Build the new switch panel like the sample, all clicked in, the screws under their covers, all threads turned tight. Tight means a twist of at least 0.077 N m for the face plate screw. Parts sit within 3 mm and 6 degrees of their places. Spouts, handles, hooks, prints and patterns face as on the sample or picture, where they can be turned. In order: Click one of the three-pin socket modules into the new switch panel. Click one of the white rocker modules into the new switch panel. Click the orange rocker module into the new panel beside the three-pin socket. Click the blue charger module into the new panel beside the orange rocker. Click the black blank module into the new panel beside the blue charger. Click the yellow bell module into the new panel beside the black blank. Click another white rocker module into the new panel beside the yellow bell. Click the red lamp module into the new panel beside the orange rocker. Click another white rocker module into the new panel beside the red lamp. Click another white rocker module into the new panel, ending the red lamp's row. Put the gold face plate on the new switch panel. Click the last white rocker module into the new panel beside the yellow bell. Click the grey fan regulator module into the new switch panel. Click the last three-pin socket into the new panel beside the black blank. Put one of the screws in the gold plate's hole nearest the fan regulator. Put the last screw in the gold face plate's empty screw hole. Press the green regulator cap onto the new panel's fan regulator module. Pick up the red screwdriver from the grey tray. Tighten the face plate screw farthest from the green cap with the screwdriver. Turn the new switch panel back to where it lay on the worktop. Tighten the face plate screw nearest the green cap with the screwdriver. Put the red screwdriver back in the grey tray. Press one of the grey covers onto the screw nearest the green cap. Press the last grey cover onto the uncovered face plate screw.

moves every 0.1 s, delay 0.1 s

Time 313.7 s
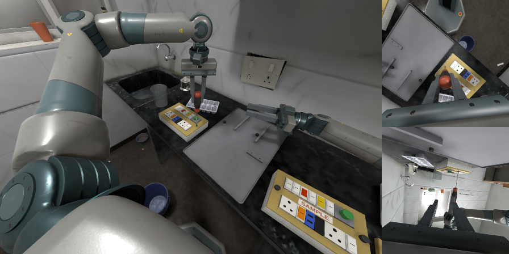C545 R563588368408500540460500408046e640569259 L507583375500600500400500507029e422519365

L499502500501570500500
L499502500501570500500e503511504
L500502500501570501500
L500502500501571501500
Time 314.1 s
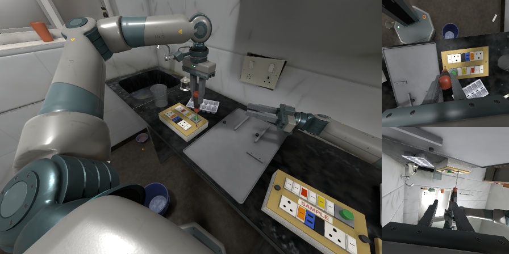C545 R563588368408500540460500408046e640569259 L507584376501600500436501576029e422523366

L500502500501571501500e505509504
L500502500500570501500
L500502500500570500500
L500502500501570500500e505510504
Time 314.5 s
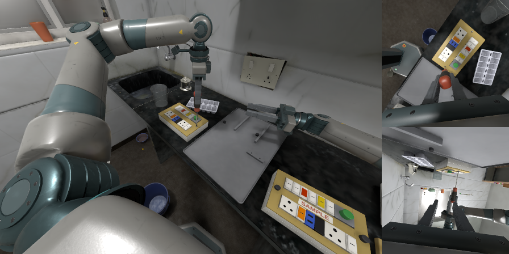C545 R563588368408500540460500408046e640569259 L507583376501600500501500600029e423525367

L500502499501570500500
L500502499501570500500
L501502499501570500500e505508503
L501502499501570501500
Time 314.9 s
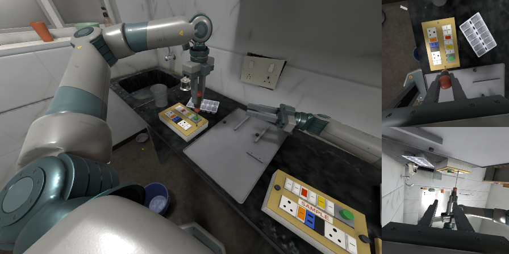C545 R563588368408500540460500408046e640569259 L507584376501600500579500562029e423529368

L501502499501570500500
L500502499501571500500e504508503
L500502499500571500500
L499502498501570500500
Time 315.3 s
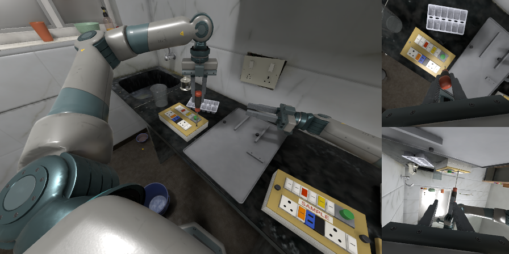C545 R563588368408500540460500408046e640569259 L508583376500600500599500486029e424531368

L499502498501566500500
L499502498501548500500e503507502
L500502499
hold
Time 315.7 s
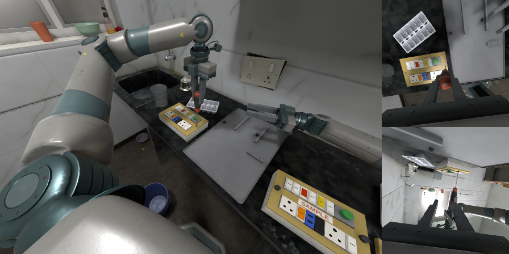C545 R563588368408500540460500408046e640569259 L508584375500600500564500423029e424533369

L500502499500503500500
hold
hold
hold
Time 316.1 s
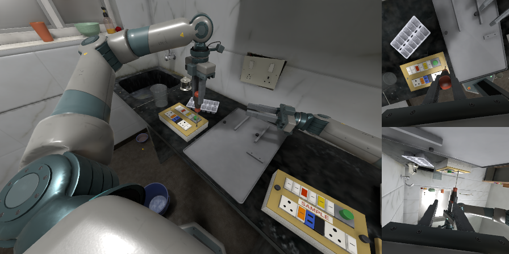C545 R563588368408500540460500408046e640569259 L508584375500600500557500418029e425533369

L500497499500494500500
L500492499500486500500
L500491500500468500500e503492499
L500492499501451500500e501489498
L500495499500439500500e501490498
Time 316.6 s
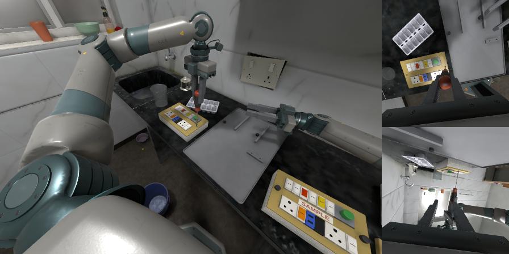C545 R563588368408500540460500408046e640569259 L508582375500600500568500427029e425532368

L500498499500434500500e502493499
L500498500500433500500
L500499500500432500500e501494499
L499499500500432500500
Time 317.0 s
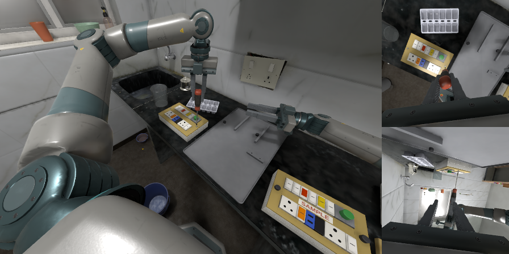C545 R563588368408500540460500408046e641569259 L508581376500600500598500481029e424529368

L499499499500432500500e500492498
L499499499500432500500
L499498499500432500500
L499498498500432500500e500490497
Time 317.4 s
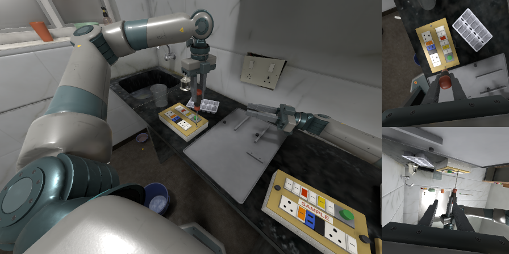C545 R563588368408500540460500408046e640569259 L507582376500600500583500555029e424527367

L499499498500432500500
L499499498501432500500
L500499498501432500500
L499498498500432500500e501492498
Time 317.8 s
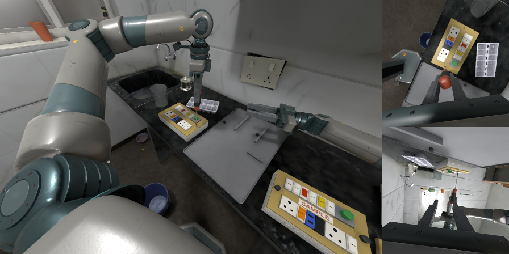C545 R563588368408500540460500408046e640569259 L507581376500600500510500599029e423524366

L499499498500432500500
L500499498500432500500
L500499498500432500500e502489497
L500498498500432500500
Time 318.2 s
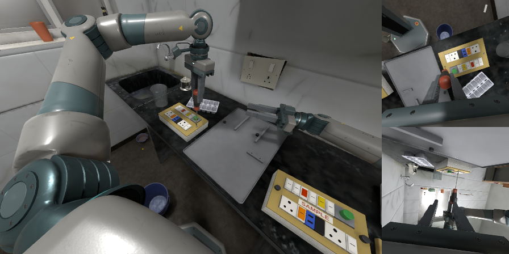C545 R563588368408500540460500408046e640569259 L507582376500600500437500578029e423521365

L500498498501432500500
L500498497501432500500
L500499497500432500500e503490497
L501499497500432500500
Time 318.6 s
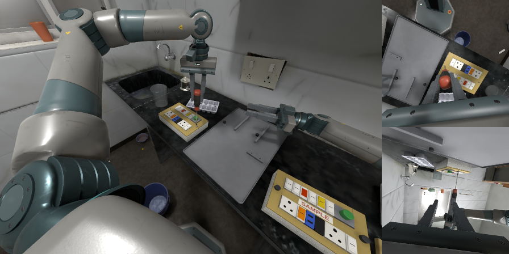C545 R563588368408500540460500408046e640569259 L507582376500600500401500510029e422518364

L501499498500435500500
L501498499500453500500
L500499499500474500500
hold
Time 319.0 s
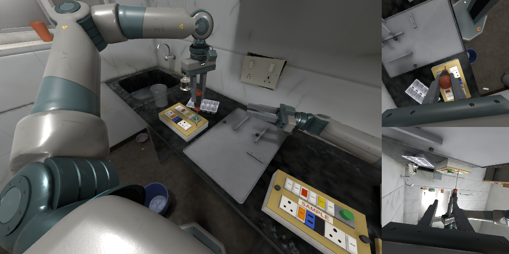C545 R563588368408500540460500408046e640569259 L507582375500600500419500442029e423514363

hold
hold
hold
L500504498
L500508498500504500500e503503502
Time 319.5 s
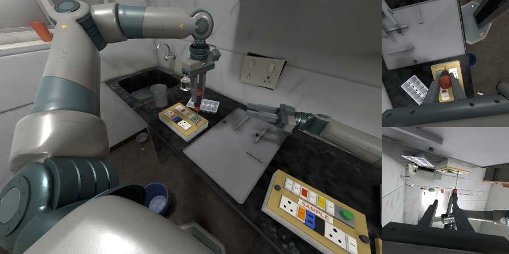C545 R563588368408500540460500408046e640569259 L507582375500600500424500435029e423514362

L500509498500521500500e503505503
L500505498500542500500e502507503
L499502499500558500500e502510504
L499502499500565500500
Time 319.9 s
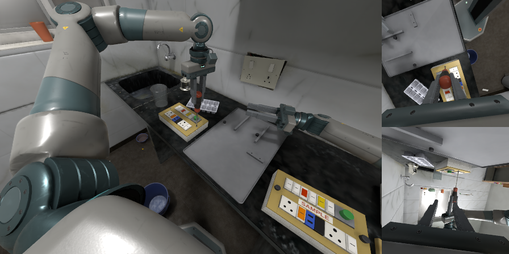C545 R563588368408500540460500408046e640569259 L507584375500600500413500451029e423515363

L499502500500567500500
L499501499500568500500
L500501499500568501500e503511505
L500501499500568501500
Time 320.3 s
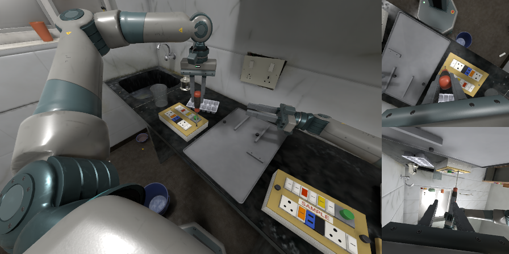C545 R563588368408500540460500408046e640569259 L507583376500600500403500524029e422519364

L500501500500568501500
L500501500500568500500e503509504
L500501500500568500500
L500501499500568500500
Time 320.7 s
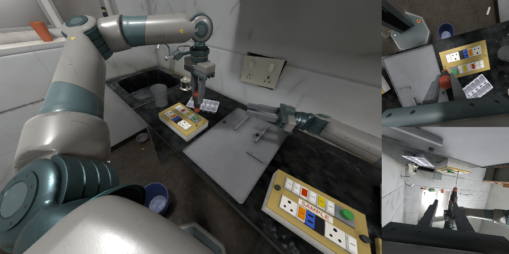C545 R563588368408500540460500408046e640569259 L507583376500600500447500585029e423522365

L500501499500568500500
L500501499500565500500e504510504
L500501499500547500500
hold
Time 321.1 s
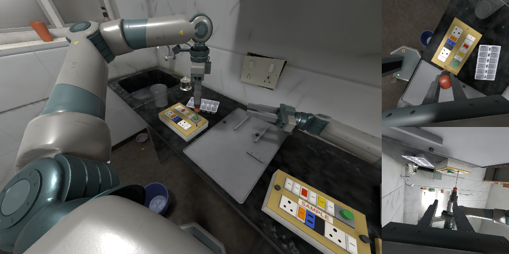C545 R563588368408500540460500408046e640569259 L507584376500600500522500598029e423525366

L500501499
hold
hold
hold
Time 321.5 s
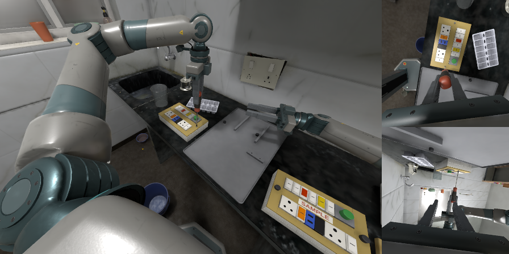C545 R563588368408500540460500408046e640569259 L507584376500600500543500591029e423526367

L500501499501520500500
L500501499501539500500
L500501499501554500500e503508503
L500501499500556500500
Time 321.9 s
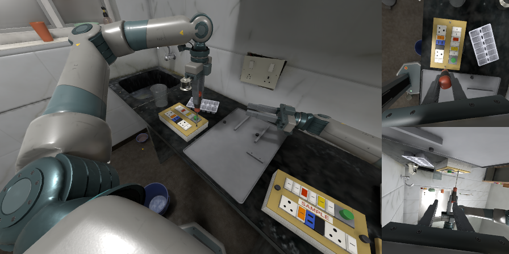C545 R563588368408500540460500408046e640569259 L507584376500600500558500582029e423527367

L500501499500541500500
L500501499500523500500
hold
hold
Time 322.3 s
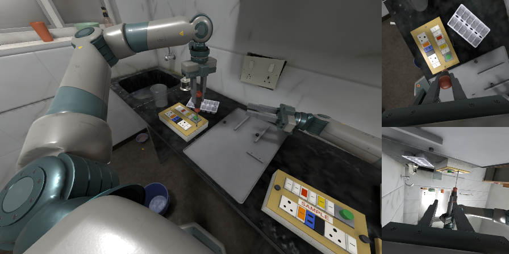C545 R563588368408500540460500408046e640569259 L508584376500600500590500544029e424528368

hold
hold
L500501499501519500500
L500501499501539500500e503502501
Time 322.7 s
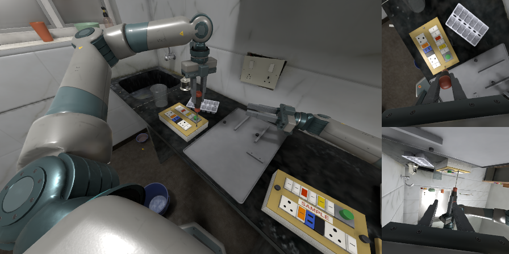C545 R563588368408500540460500408046e640569259 L508584376500600500591500541029e424529368

L501501499501554500500
L501501499500556500500
L501501499500542500500
hold
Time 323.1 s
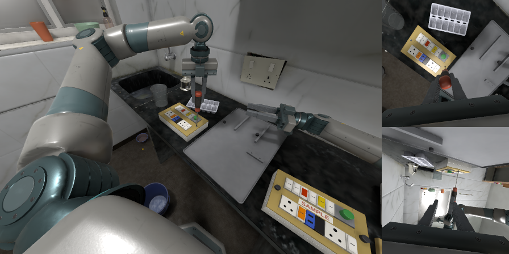C545 R563588368408500540460500408046e641569259 L508583376500600500600500494029e424529368

L500501499501510500500
hold
hold
L500501499
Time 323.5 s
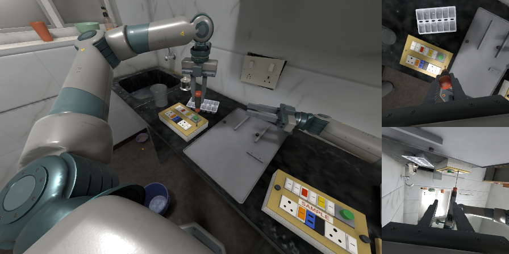C545 R563588368408500540460500408046e640569259 L508583376500600500597500475029e424530368

L500495499500500500500
L500484499500497500500
L502472499500491500500
L506465498501483500500
L512470497501472500500e516480499
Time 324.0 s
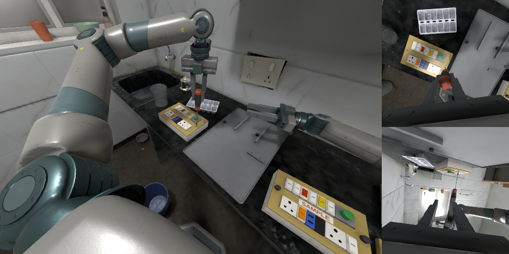C545 R563588368408500540460500408046e640569259 L508580376500600499597500478029e425528367

L518481498500462500500e520482500
L523492499500454500500e522486501
L525498499500450500500e524488501
L524501498501448500500e524490501
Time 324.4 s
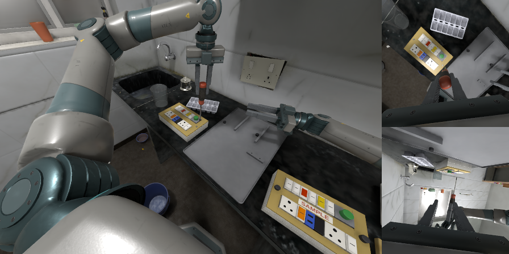C545 R563588368408500540460500408046e640569259 L512573376500600500600500509029e430523368

L524501498501448499500e524491501
L524501497500448499500e522490500
L524501498500448499500
L525501498500448500500
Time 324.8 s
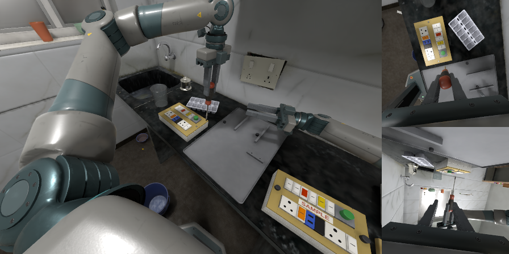C545 R563588368408500540460500408046e640569259 L521573375500600500573500569029e437519367

L525502498500448500500
L525502498501448500500
L524502498501448500500
L524501499501448499500e525489497
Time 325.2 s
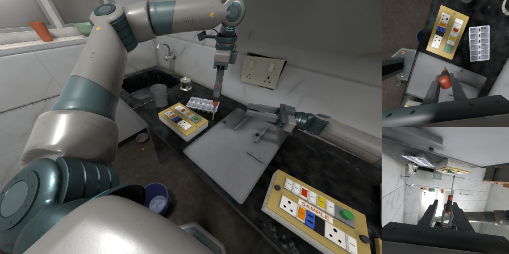C545 R563588368408500540460500408046e640569259 L529574375500600500521500598029e445516367

L524501499501448499500e525488496
L524501499500447499500e526488495
L525501498500447500500
L527501497500448500500
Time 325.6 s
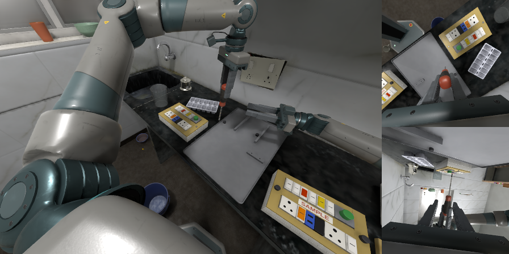C545 R563588368408500540460500408046e640569259 L536575375500600500469500595029e453512366

L530501495501449500500
L534501492501456500500
L538501489501467499500
L538500486500479499500
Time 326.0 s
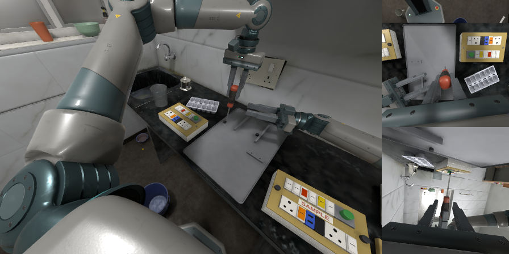C545 R563588368408500540460500408046e640569259 L546576374500600500421500561029e463508363

L537500484
L529499487500496500500
L518499491
hold
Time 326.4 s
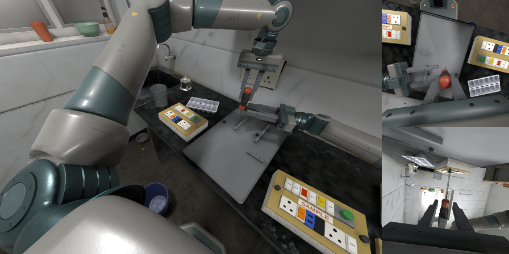C545 R563588368408500540460500408046e640569259 L558576370500600500408500540029e474507361

hold
hold
hold
hold
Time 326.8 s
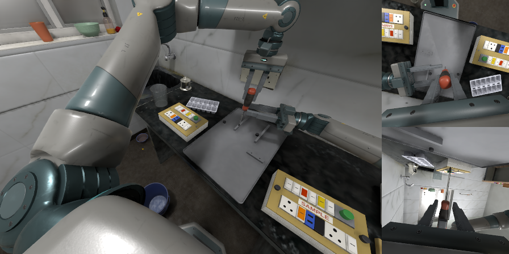C545 R563588368408500540460500408046e640569259 L562576369500600500408500540029e477507360

hold
L498499500
hold
hold
hold
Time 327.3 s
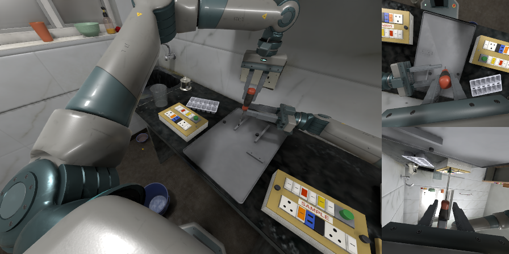C545 R563588368408500540460500408046e640569259 L561576369500600500408500540029e476507361

hold
R495499501
R490499503
R486499504
R486499504
R489499503
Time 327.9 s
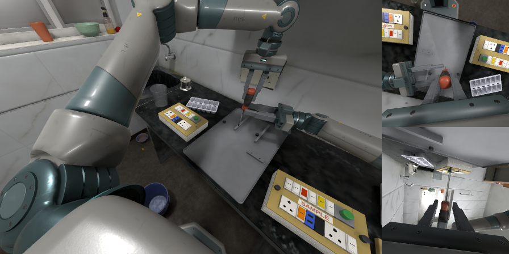C545 R561588369408500540460500408046e639569260 L561576369500600500408500540029e476507361

Re496498506
hold
hold
hold
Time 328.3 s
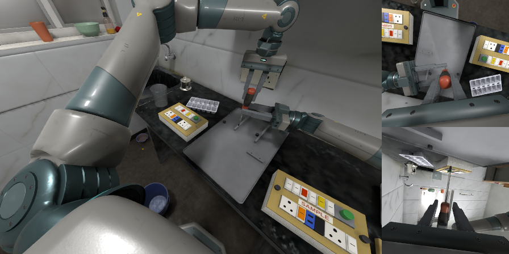C545 R558588370408500540460500408046e638569262 L561576369500600500408500540029e476507361

hold
R500499499500500500460
R500499499500500500460
R499499499500500500472
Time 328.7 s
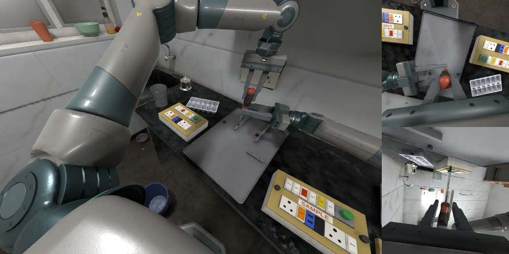C545 R559588370408500540460500408028e638568262 L561576369500600500408500540029e476507361

hold
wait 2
L499499499500500500525
hold
hold
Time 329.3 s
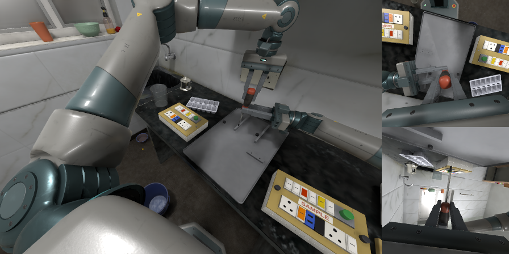C545 R558588370408500540460500408027e638569262 L561576369500600500408500540029e476507361

hold
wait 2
L496499492
L491499479e493493498
L483499466
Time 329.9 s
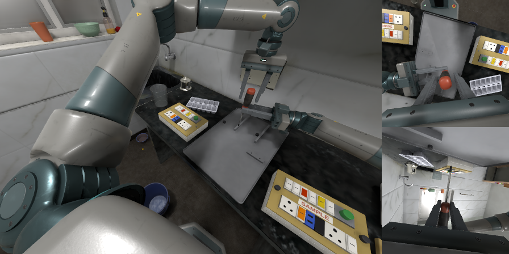C545 R558588370408500540460499408027e638569262 L561576368500600500408500540054e476507361

L474499456
R498499497498497496500 L463501462
R496502497493492490500 L452504479500500500500
R494504496488488485500 L444507498
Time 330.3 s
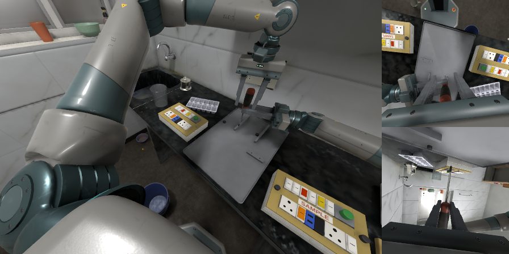C545 R558588370408501539461499408027e638568262 L554576357500600501408500540054e469503360

R492507496484486481500 L439509511
R493508496482486478500 L438509518
R495508495482488477500 L439509519e442514505
R497508494483490476500 L440508519e443514502
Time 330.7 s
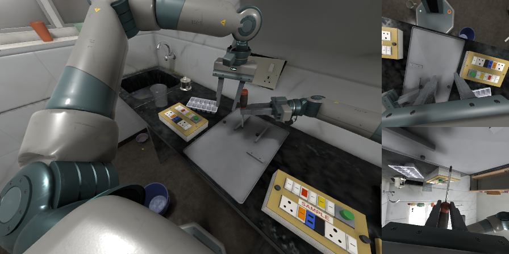C545 R556591369406527521476489404027e633553271 L533580359500600501408500540054e450505363

R498509494484493475500 L440508518e444515499
R499510495484496474500 L444507517
R499512496485499473500e461455524 L452506514
R500514497486502472500 L465505511
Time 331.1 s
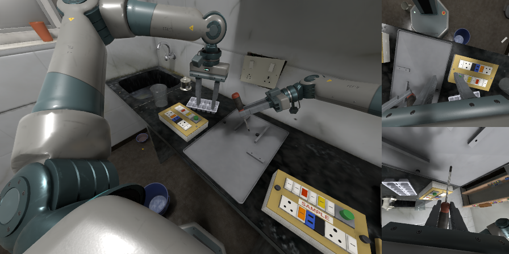C545 R556594367417555506478477405027e623538280 L513582366500600500408500540054e430510363

R501517497488504472500 L481503505
R503518498489506472500e466471514
R503520498491508472500e470478512 L499499499
R503522499493511472500e474483511
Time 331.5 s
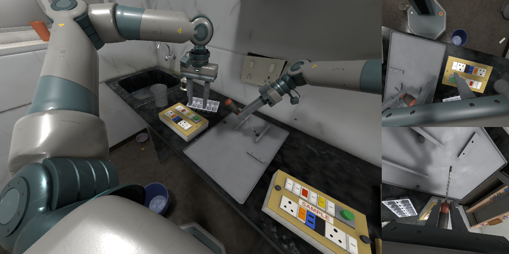C545 R556599367435576500468472410027e611523285 L507584368500600500408500540054e422513362

R503523499495512472500e474485510
R503525500497514473500e474487510
R503526500499515474500e473490511
R504532500500516475500e473496513
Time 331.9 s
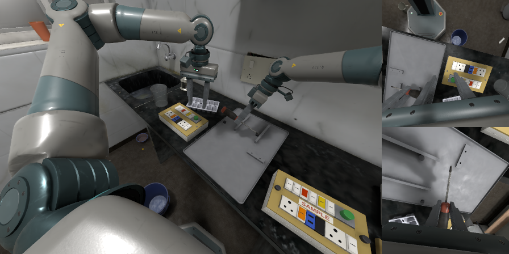C545 R557607367463593500448479417027e602517288 L507584368500600500408500540054e422513362

R503539500501516476500e473506516
R502545500501513481500e479519518
R501546499501508487500e491532516
R501536499500504493500e500533511
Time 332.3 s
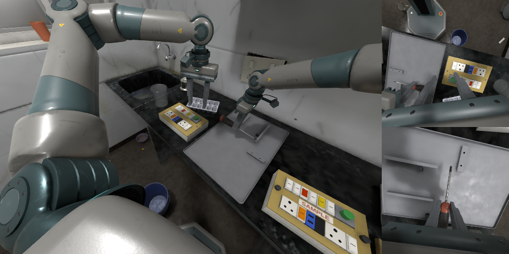C545 R558622368492600504430497429027e594517293 L507584368500600500408500540054e422513362

R501521498
hold
hold
hold
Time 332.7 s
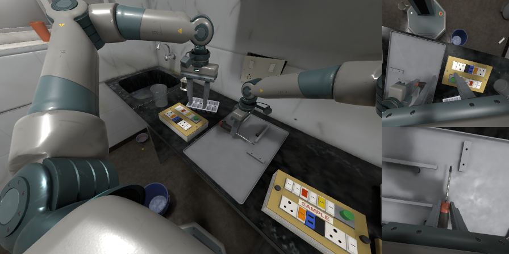C545 R558630367496600504428500431027e594525295 L507584368500600500408500540054e422513362

hold
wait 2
R501499498 L501499498
L501498497
hold
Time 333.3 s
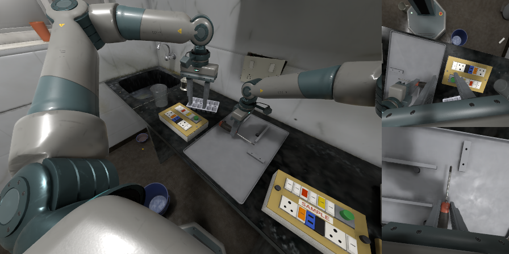C545 R558630367496600504428500430027e594525295 L507584368500600500408500540054e422513362

hold
hold
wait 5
R502505498501501500500
R503511498
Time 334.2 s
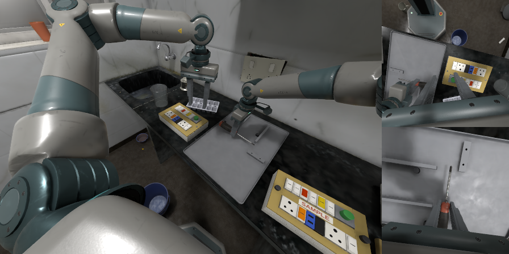C545 R558630367496600504428500431027e595525295 L507584368500600500408500540054e422513362

R503515498
R502513498
R501508499
R500504498500500501510
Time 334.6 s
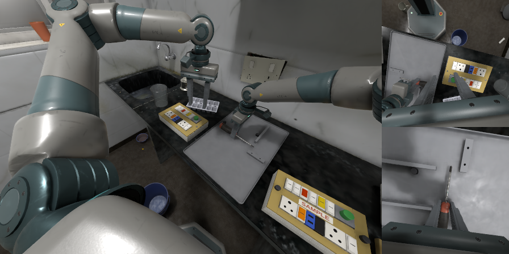C545 R559634367496600504427500431027e595527296 L507584368500600500408500540054e422513362

hold
hold
hold
hold
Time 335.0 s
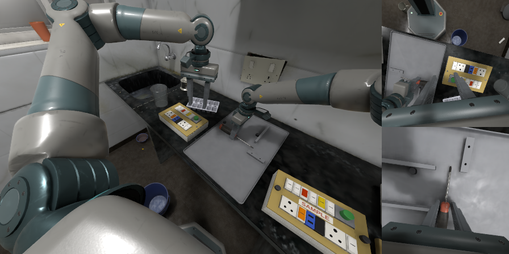C545 R559635367495600504427500431037e596528296 L507584368500600500408500540054e422513362

hold
R500481499
R500463499
R500443499
R501434497
